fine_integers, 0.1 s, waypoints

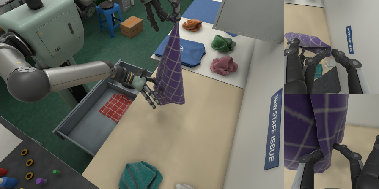R 652 63 984, 86 33 -39, 37 -93 1, 5, tips 0 -12 145, 23 101 131, 0 10 146, -23 101 131. L 674 81 1345, 63 22 -74, 77 -26 58, 0, tips 0 8 146, 23 -81 144, 0 -8 148, -23 -78 145. Base. Camera 835 -377 1592, -32 49 -81, 86 50 -4
65230,6262,98395,-24243,-4651,-16029,453,0,-1187,14461,2303,10056,13100,0,1036,14618,-2303,10053,13111,67381,8101,134523,21011,17339,9784,0,0,839,14570,2303,-8104,14429,0,-750,14821,-2303,-7781,14519,0,0,0

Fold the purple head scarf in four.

65049,6131,98494,-24323,-4674,-15945,370,0,-1188,14371,2303,10074,13145,0,988,14594,-2303,10167,13001,67399,8042,134492,20943,17327,9719,0,0,-1853,12973,2303,-8098,14434,0,3230,12066,-2303,-7773,14525,-17,67,-12
